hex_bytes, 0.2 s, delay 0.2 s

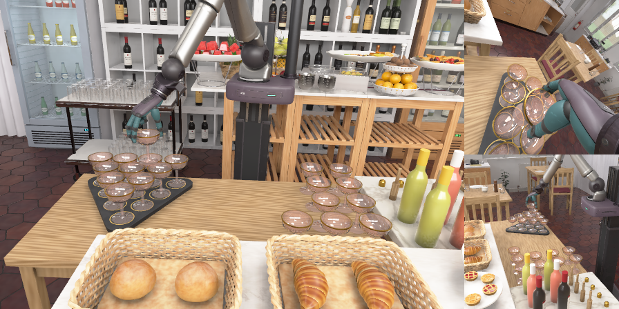R -271 401 1084, 0 100 0, -79 0 -61, 82, tips 14 -2 125, 24 97 126, 6 92 125, -10 42 56, -22 42 51. Base. Camera 639, 1 39 92, 100 -4 0

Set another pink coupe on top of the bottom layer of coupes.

65194B7FA7F680D83D4DF800800800800800800800800800800800800800800800800800800
